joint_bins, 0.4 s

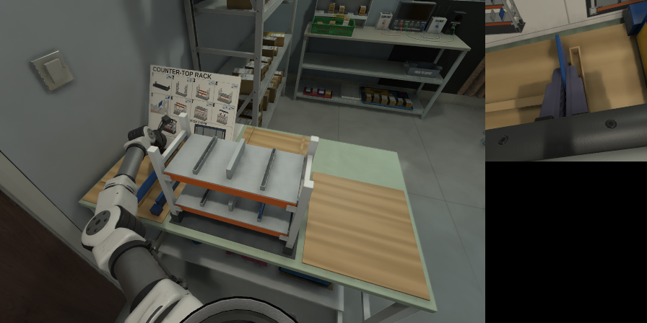R joints -51 71 78 48 92 45 31, 991 252 846, 67 -20 -71, -30 -95 -1, 3. Torso joints 673. Base. Head -2 45. Camera 251 -3 1467, 71 -3 -70, -4 -100 0

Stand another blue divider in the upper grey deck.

126 131 128 132 129 131 124 0 128 128 128 128 128 128
